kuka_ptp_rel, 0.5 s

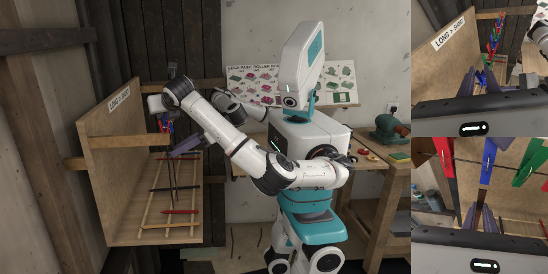R joints 115 2 -85 97 -125 101 94, 539 47 1246, 86 -8 -50, -9 -100 0, 17. L joints 111 32 -69 64 -52 75 -30, 561 39 1389, 23 -85 -48, -97 -26 1, 26. Torso joints 401. Base. Camera 499 900 1658, -8 -92 -39, -99 11 -5

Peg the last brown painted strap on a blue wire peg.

R: PTP_REL {A1 2.44, A2 -0.22, A3 2.32, A4 -3.54, A5 1.86, A6 0.11, A7 -3.85}
R: GRIP(0.0)
L: GRIP(11.7)
